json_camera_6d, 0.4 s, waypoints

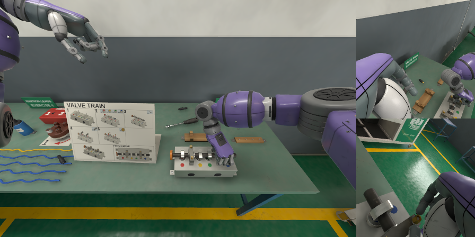R 176 172 503, 3 77 64, 50 54 -68, 9, tips 17 30 106, 18 64 107, 7 43 74, -10 40 66. L -224 -168 313, 49 84 22, -64 52 -57, 25, tips 15 -19 125, 15 -75 125, 6 -43 74, -10 -40 66. Base. Head 0 42. Camera 575, 0 -74 -67
{"right": {"position": [0.176, 0.172, 0.503], "rotation": [0.868, -0.334, 0.366, 0.495, 0.544, -0.678], "gripper": 0.009, "thumb": [0.017, 0.030, 0.106], "index": [0.018, 0.064, 0.107], "middle": [0.007, 0.043, 0.074], "ring": [-0.010, 0.040, 0.066]}, "left": {"position": [-0.224, -0.168, 0.313], "rotation": [0.596, -0.135, -0.792, -0.639, 0.518, -0.569], "gripper": 0.025, "thumb": [0.015, -0.019, 0.125], "index": [0.015, -0.075, 0.125], "middle": [0.006, -0.043, 0.074], "ring": [-0.010, -0.040, 0.066]}, "base": [0.000, 0.000, 0.000], "head": [-0.001, 0.739]}

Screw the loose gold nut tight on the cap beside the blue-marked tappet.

{"right": {"position": [0.176, 0.172, 0.503], "rotation": [0.869, -0.331, 0.367, 0.494, 0.546, -0.677], "gripper": 0.002, "thumb": [0.017, 0.034, 0.106], "index": [0.018, 0.060, 0.107], "middle": [0.007, 0.043, 0.074], "ring": [-0.010, 0.040, 0.066]}, "left": {"position": [-0.224, -0.168, 0.313], "rotation": [0.596, -0.134, -0.792, -0.639, 0.518, -0.569], "gripper": 0.025, "thumb": [0.015, -0.019, 0.125], "index": [0.015, -0.075, 0.125], "middle": [0.006, -0.043, 0.075], "ring": [-0.010, -0.040, 0.066]}, "base": [0.000, 0.000, 0.000], "head": [-0.002, 0.738]}
